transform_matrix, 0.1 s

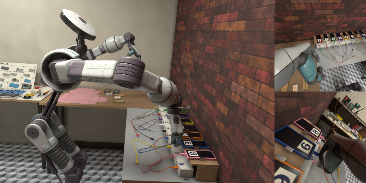R 708 -320 102, -5 6 -100, -1 -100 -6, 0, tips 24 49 133, 28 66 135, 9 55 79. L 452 484 419, -34 -48 -81, -91 -6 42, 10, tips 24 -37 133, 26 -80 136, 9 -54 93. Base. Camera 436 -1366 707, 4 96 -28, 100 -2 6
right matrix: 0.999 -0.012 -0.052 0.708 -0.009 -0.998 0.058 -0.320 -0.052 -0.058 -0.997 0.102; gripper: 0.000; thumb: 0.024 0.049 0.133; index: 0.028 0.066 0.135; middle: 0.009 0.055 0.079
left matrix: 0.250 -0.907 -0.338 0.452 -0.874 -0.061 -0.482 0.484 0.417 0.416 -0.808 0.419; gripper: 0.010; thumb: 0.024 -0.037 0.133; index: 0.026 -0.080 0.136; middle: 0.009 -0.054 0.093
base: 0.000 0.000 0.000

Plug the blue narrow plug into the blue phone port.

right matrix: 0.999 -0.013 -0.049 0.719 -0.010 -0.998 0.058 -0.320 -0.049 -0.058 -0.997 0.103; thumb: 0.028 0.071 0.118; index: 0.033 0.046 0.120; middle: 0.009 0.054 0.079
left matrix: 0.250 -0.907 -0.339 0.453 -0.874 -0.061 -0.482 0.484 0.417 0.417 -0.808 0.419; thumb: 0.024 -0.036 0.133; index: 0.026 -0.079 0.136; middle: 0.009 -0.054 0.092
